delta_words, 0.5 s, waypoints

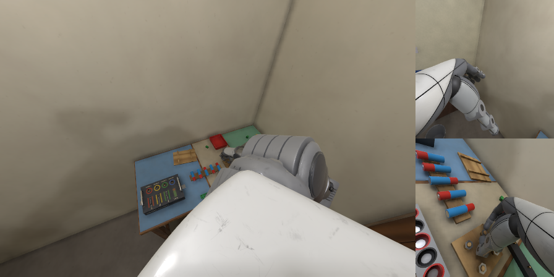R 129 811 530, 0 100 0, -80 0 60, 7, tips 17 34 122, 18 68 123, 7 47 80, -11 43 72. L -417 67 -308, -13 67 73, 99 11 7, 104, tips 9 10 133, 25 -112 135, 7 -113 135, -11 -113 131. Base. Head -58 47. Camera 823, 0 74 68, 100 0 0

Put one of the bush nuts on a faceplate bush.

R up 1 close 6t501506498i500494499m500500500r501500500 L right 0 B500500500
